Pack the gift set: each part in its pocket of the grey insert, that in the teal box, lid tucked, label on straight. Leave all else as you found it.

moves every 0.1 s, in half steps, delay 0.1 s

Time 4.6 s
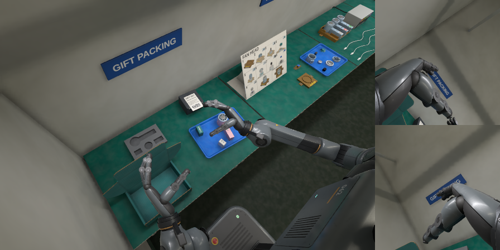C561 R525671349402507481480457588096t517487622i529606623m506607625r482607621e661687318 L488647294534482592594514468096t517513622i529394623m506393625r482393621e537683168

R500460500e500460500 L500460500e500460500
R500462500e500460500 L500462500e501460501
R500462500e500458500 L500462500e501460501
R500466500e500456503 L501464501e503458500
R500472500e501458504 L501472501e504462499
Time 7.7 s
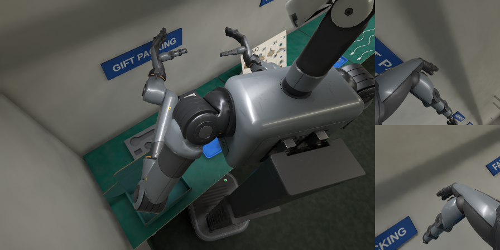C561 R546656444404507527522458588096t517487622i529606623m506607625r482607621e655669354 L489632411572482567569514429096t517513622i529394623m506393625r482393621e476666275

hold
L499502501
L498502504
hold
hold
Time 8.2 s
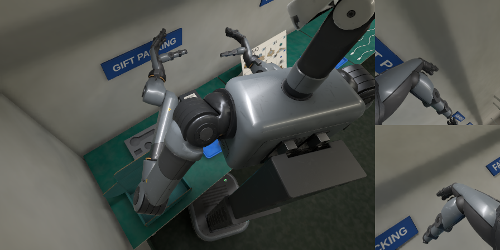C561 R546656443404507527522458588096t517487622i529606623m506607625r482607621e654670354 L489631410572482567569514429096t517513622i529394623m506393625r482393621e476666275

hold
B500500500
Lr500502501
Lr502525501
Lr505554485
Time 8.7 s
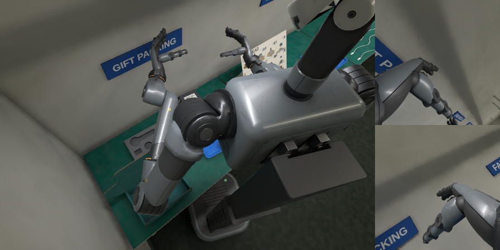C561 R547655443404507527522457588096t517487622i529606623m506607625r482607621e655670354 L489631410572482567569514429096t517513622i529394623m506393625r482394622e476666275

Lr505560459
Lr502540447
hold
hold
Lr500500495
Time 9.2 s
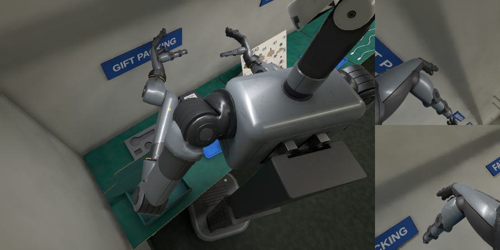C561 R547655443404507527522457588096t517487622i529606623m506607625r482607621e655670354 L489631410572482567569514429096t517513622i529394623m506393625r487460570e476666275

L503502500500502500500t500497501i500503501m500503500
L509504498501508504500t500492502i499508501m500509500
L517508495504516510500t500488502i499511501m500512500
L524512494506524513500t500490501i499512500m500512500
L529516493506528516500t500489500i499511500m500512500
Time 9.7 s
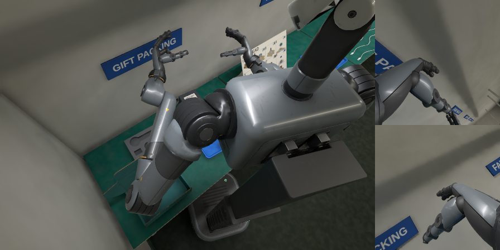C561 R547655443404507527522457588096t517487622i529606623m506607625r482607621e655670354 L492633409578485560562519424083t517503624i528404625m506403625r487460567e471662275

L530518492508530517500t500490500i499512500m500512500
L534518490508532517500t500490500i500505500m500506500
L534518490508532517500t500496500i500504500m500505500
L533518489508532517500t500497500i500502500m500503500
L533520489509532516500t500498500
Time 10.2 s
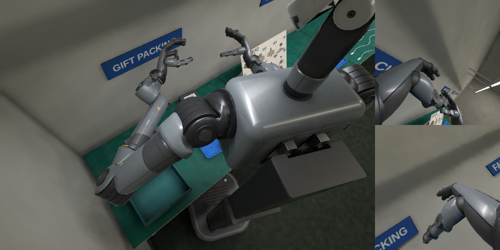C561 R546655443404507527522457588096t517487622i529606623m506607625r482607621e654670354 L502638406594495534534532412059t517491624i527416625m506416625r487460567e454649280

L533520489510532517500t500497500i500502500
L532522487510532517500t500497500i500502500m500503500r500500499
L533524486510532517500t500487499i499507500m500507499r500500497
L532524485509532516500t500498500i500502500m500502500r500500499
L533524483509532516500t500502500i500498500m500498500r500500501
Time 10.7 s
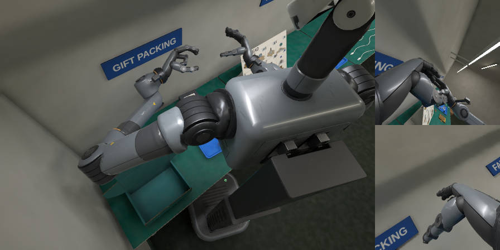C561 R546655443404507527522457588096t517487622i529606623m506607625r482607621e654670354 L511645401599509504500544410045t517483624i526421625m506422624r487460565e444640293

L532526482512532516500
L532528479512532516500r500500501
L531532477512532516500
L531534475513532515500
L530536473514532512500
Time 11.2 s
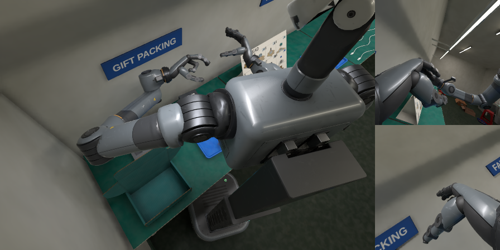C561 R546655443404507527522457588096t517487622i529606623m506607625r482607621e654670354 L520653394594525477467551421053t517488624i527418625m506418624r487460567e440638305

L530538470514532512500
L527542467516532512500
L526546463518532511500
L523548460517532509500
L523550460518532508500
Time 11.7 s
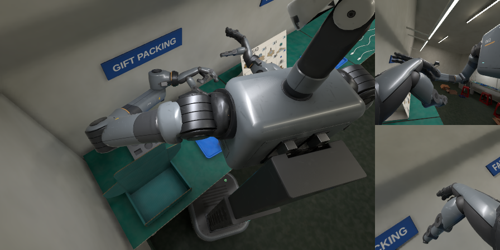C561 R546655443404507527522457588096t517487622i529606623m506607625r482607621e654670354 L527666384580539455440557443053t517488624i527418625m506418624r487460567e442642316

L523552463518532508500
L523552466517532509500
L526554469518532511500
L528554472519530512500
L527554476519530512500
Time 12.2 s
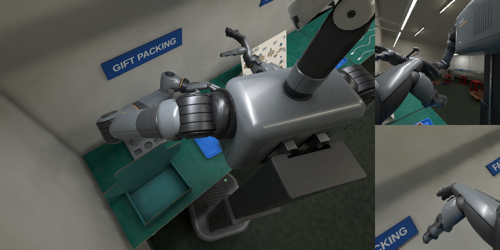C561 R546655443404507527522457588096t517487622i529606623m506607625r482607621e654670354 L533681374560554441423558474053t517488624i527418625m506418624r487460567e445647325

L528554480518530514500
L531552483518530514500
L530552486518530514500e529518544
L529554490518528516500
L531554493518528516500
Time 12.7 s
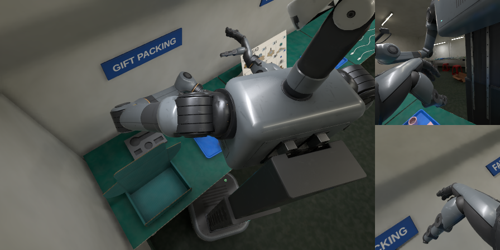C561 R546656443404507527522457588096t517487622i529606623m506607625r482607621e654670354 L540697369535570438413549507053t517488624i527418625m506418624r487460567e452651337

L533552497519528518500
L533552500519528518500
L532552503519526518500
L532554503519526518500
L532556503520526517500
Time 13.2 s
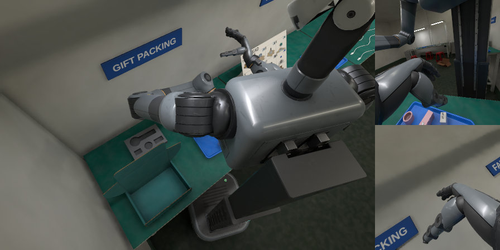C561 R546655443404507527522457588096t517487622i529606623m506607625r482607621e654670354 L548712369506584446412530537053t517488624i527418625m506418624r487460567e463653352

L532560503520528517500
L531568501519528518500
L531574501519526518500
L527584500518522516500
L521586497515520513500
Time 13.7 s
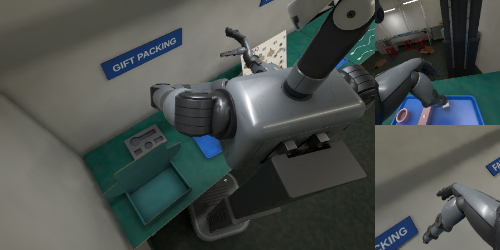C561 R547655443404507527522457588096t517487622i529606623m506607625r482607621e654670354 L556731370480591463422508562053t517488624i527418625m506418624r487460567e480656364

L510572496510512508500
L502552496506506503500
L499526496
hold
L499500499
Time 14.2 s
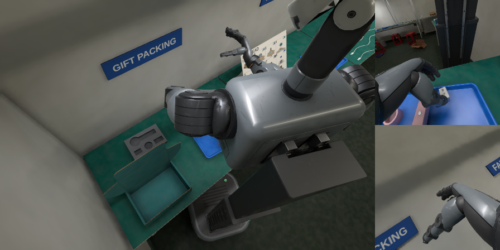C561 R547655443404507527522457588096t517487622i529606623m506607625r482607621e655670354 L558746370472591470427500568053t517488624i527418625m506418624r487460567e493660365

hold
L500504500
L497522497
L493540493
L492550491
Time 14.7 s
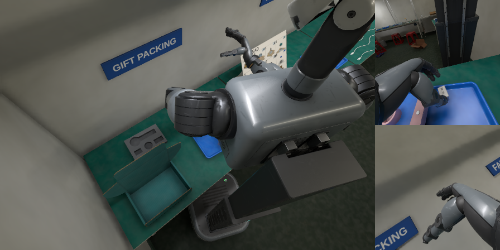C561 R547655443404507527522457588096t517487622i529606623m506607625r482607621e654670354 L557750369472591470427500568053t517488624i527418625m506418624r487460567e494661364

L493550493
L494544497
L497534497
L499518499
hold
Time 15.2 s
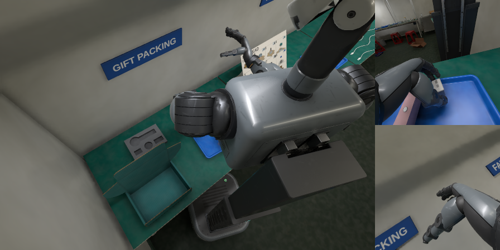C561 R547655443404507527522457588096t517487622i529606623m506607625r482607621e654670354 L556761368472591470427500568053t517488624i527418625m506418624r487460567e500665360

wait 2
Lt500496500i500503500m500503500
Lt500495500i500505500m500505500
Lt500495500
Lt500496500i500505500m500505500
Lt500496500i500505500m500505500
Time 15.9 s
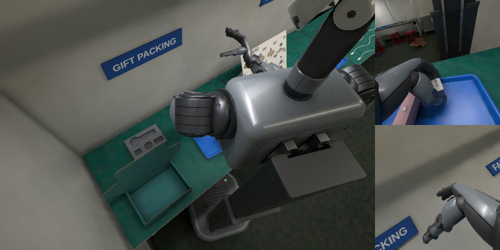C561 R547655443404507527522457588096t517487622i529606623m506607625r482607621e655670354 L555761368472591470427500568045t517484624i526422625m506423624r487460567e501665360

Lt500496500i499505500m500505500
Lt500496500i499506500m500505500
Lt500495500i499506500m500505500
Lt500499500i500501500m500501500
Lt500489498i500504499m500503499r500500499
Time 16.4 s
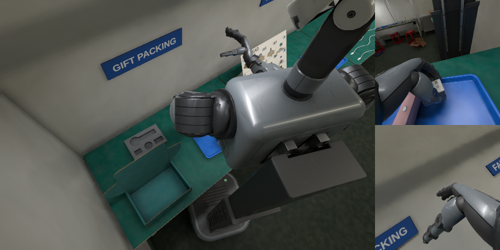C561 R547655443404507527522457588096t517487622i529606623m506607625r482607621e655670354 L555761368472591470427500568035t517480624i526429625m506429625r487460567e501665360

Lt501480495i499508498m500507497r500500497
Lt502475493i499512497m500511496
Lr500500497
Lt503476494i499514497m500513496r500500497
Lr500500497
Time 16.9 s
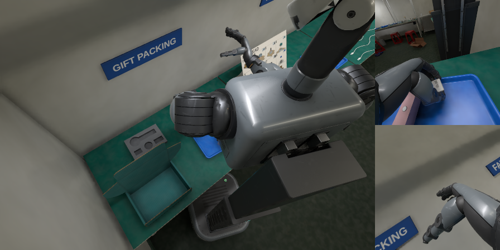C561 R547655443404507527522457588096t517487622i529606623m506607625r482607621e655670354 L555761368472591470427500568032t517478623i526429625m506429624r487460563e501665360

Lr500500497
hold
L501494499t503476493r500500497
L501474499
L496450498
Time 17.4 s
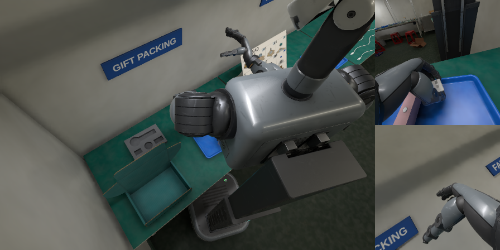C561 R547655443404507527522457588096t517487622i529606623m506607625r482607621e655670354 L556760367472591470427500568032t517478624i526429625m506429624r487460559e500665360

L485428498501496501500r500499499
L471420494504490502500
L441434489507480502500
L415452480508472503500r500499499
L402466478510466505500
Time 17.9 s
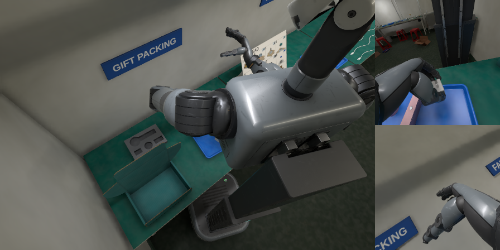C561 R547656443404507527522458588096t517487622i529606623m506607625r482607621e655670354 L546742366474592472420495560032t517478624i526429625m506429624r487459558e479657362

L401474477510466505500e391458431
L399478478510466505500
L400480480510466505500
L399480481510466505500
L397482482508466503500
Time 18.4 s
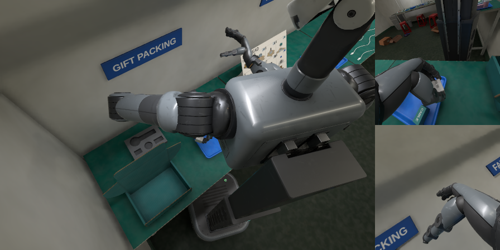C561 R546655443404507527522457588096t517487622i529606623m506607625r482607621e655669354 L519735360479594474406487530032t517478624i526429625m506429624r487458557e450644343

L396484484508468503500
L395486482510468505500
L395488485511468503500
L396490487510468502500
L396494487507466502500
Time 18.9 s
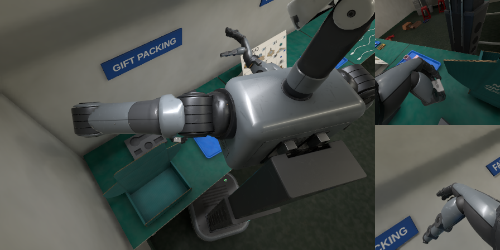C561 R546655443404507527522457588096t517487622i529606623m506607625r482607621e655669354 L490731356484596477401483498032t517478624i526429625m506429624r487458557e436626320

L396498489507466502500
L394502491506466500500
L394508491503466500500
L394516494500466497500
L395522495499466496500
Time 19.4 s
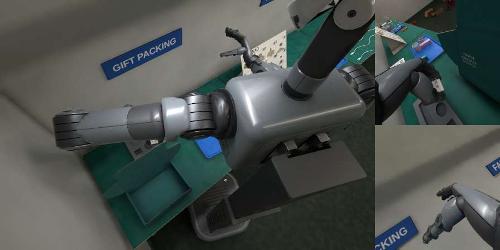C561 R546655443404507527522457588096t517487622i529606623m506607625r482607621e655669354 L464731354491597478406484469032t517478624i526429625m506429624r487458557e435615305

L400532497499468496500
L409544499497470497500
L439564499497480497500
L469578499499490499500
L490570501500496500500
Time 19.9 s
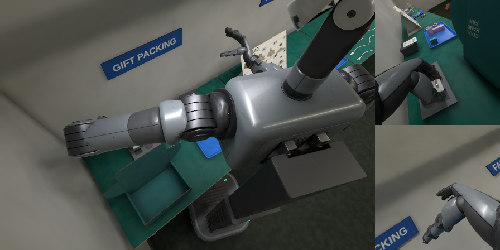C561 R546655443404507527522457588096t517487622i529606623m506607625r482607621e655669354 L439745353502597475418487444032t517478624i526429625m506429624r487458557e436626304

L500550500
L503524500
hold
hold
hold
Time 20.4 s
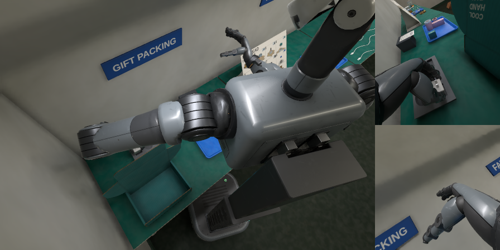C561 R547655443404507527522457588096t517487622i529606623m506607625r482607621e655669354 L438754353502597475419487443032t517478624i526429625m506429624r487458557e439636307

L504504502500500503500
L507510502500502503500
L507508502
L503506500
L500506500
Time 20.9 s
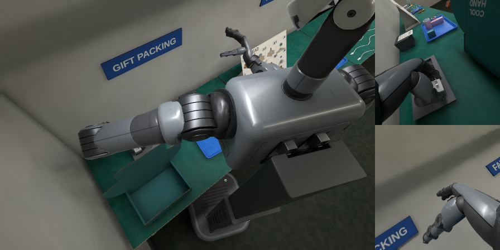C561 R546655443404507527522457588096t517487622i529606623m506607625r482607621e655669354 L439755353501597475419486443032t517478624i526429625m506429624r487458557e440637308

L501508499
L503506500497500494500
L501506501495500488500t504476493r500499500
L493510504491500481500
L487514506490500474500
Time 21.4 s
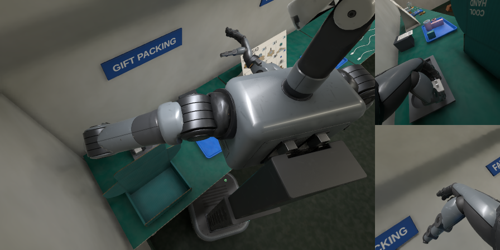C561 R546655443404507527522457588096t517487622i529606623m506607625r482607621e655669354 L440757353507596472418490444032t517478624i526429625m506430624r486458557e441640310

L486518505493500477500
L491518505494500484500
hold
L499500501
hold
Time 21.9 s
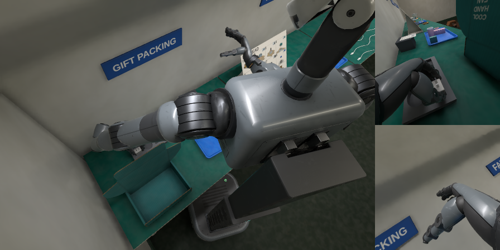C561 R546656443404507527522458588096t517487622i529606623m506607625r482607621e655669354 L438761354522592467417500444032t518478623i526429625m506430624r486457557e451656322

hold
hold
hold
Lt501488497i499507498m500506498
Lt499500500i500501500m500501500
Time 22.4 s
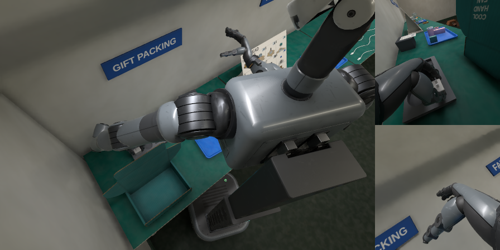C561 R546656443404507527522457588096t517487622i529606623m506607625r482607621e655669354 L438761354521592467417499444032t518478623i526429625m506430624r486457557e451655322

L499500499t500501500i500499500m500499500
Lt500501500i500498500m500498500
Lt501501500i500497500m500498500
Lt501502500i500497500m500497500
Lt500505500i501494500m500494500r500501504
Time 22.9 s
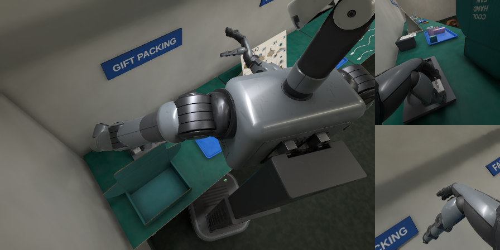C561 R546655443404507527522457588096t517487622i529606623m506607625r482607621e655669354 L438761354521592467417499444037t518481624i526427625m506427625r486457557e451656322

Lt499504500m500495500r500501505
Lt499502500i500497500r500501505
Lr500501505
Lr500501505
Lr500501504
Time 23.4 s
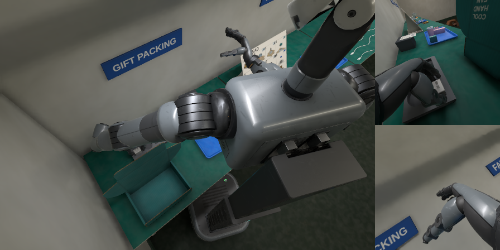C561 R546655443404507527522457588096t517487622i529606623m506607625r482607621e655669354 L438761354521592467417499444047t517485624i526421625m506422625r487459563e451656322

hold
hold
L500476500t500505500i500495500m500495500
L503450500t500507500i501494500m500493500
L511432503499498499500
L529426514
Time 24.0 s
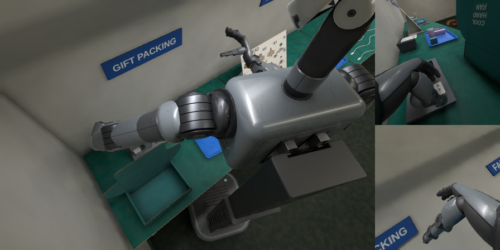C561 R546656443404507527522458588096t517487622i529606623m506607625r482607621e655669354 L438756354521592466417499444054t517488624i527418625m506418625r487460566e446649318

L558448528499496496500
L584476539497494494500
L596494546496494496500
L594500547496492496500
L597502544499490496500e501504516
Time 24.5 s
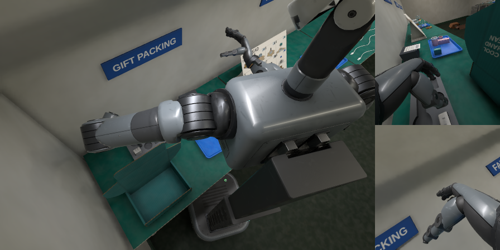C561 R547655443404507527522457588096t517487622i529606623m506607625r482607621e655669354 L455744362525591465419499441060t517491624i527416625m506415625r487460566e440637313

L597502541499488496500
L596500540500486497500
L597500539503484497500
L597500539504484499500
L599498537504482499500
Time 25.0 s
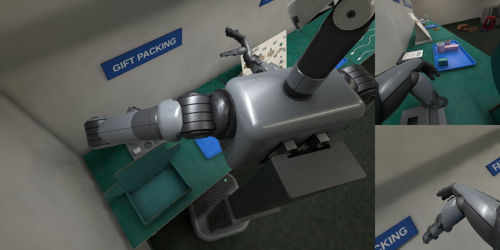C561 R546655443404507527522457588096t517487622i529606623m506607625r482607621e655670354 L482745374531589468427501432060t517491624i527416625m506415625r487460566e441639317

L597496536504480499500
L598498533504478499500
L599496532506478500500
L601494530507478502500
L601492530506478503500
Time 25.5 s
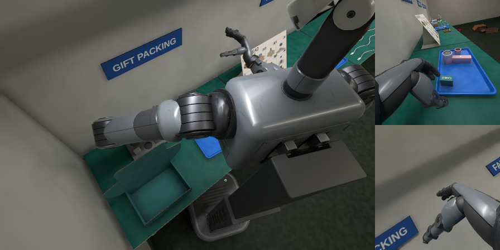C561 R546655443404507527522457588096t517487622i529606623m506607625r482607621e655670354 L509744384537590477441504419060t517491624i527416625m506415625r487460566e444645319

L601492530503480503500
L599490529503482503500
L601488527503482503500
L602486526504482504500
L601484525503482506500e545500594
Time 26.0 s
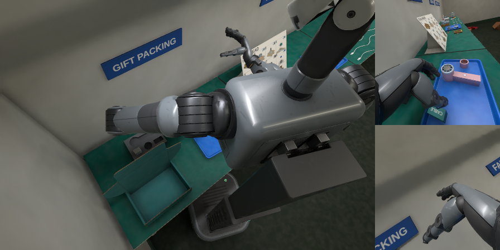C561 R546655443404507527522457588096t517487622i529606623m506607625r482607621e654670354 L537741392538591487457505410060t517492624i527416625m506415625r487460566e449649334

L601482522500484508500e555498596
L600482520500486508500e564504585
L601488516498488510500
L601496516498488510500
L594514514500488508500e590534537
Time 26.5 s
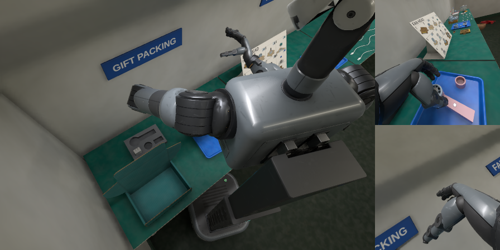C561 R547656443404507527522457588096t517487622i529606623m506607625r482607621e654670354 L562738397535593492469503405060t517492624i527416625m506415625r487460566e465650358

L582534512500490506500e588538520
L554544505500494503500e566536502
L525540501
L508524500
L500508500
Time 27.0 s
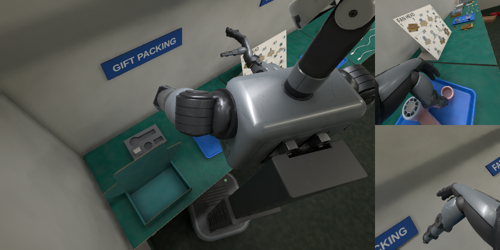C561 R547656443404507527522458588096t517487622i529606623m506607625r482607621e655669354 L583746400530595493477500403060t517492624i527416625m506415625r487460566e485659362

hold
hold
L506520497
L512540495
L510548493
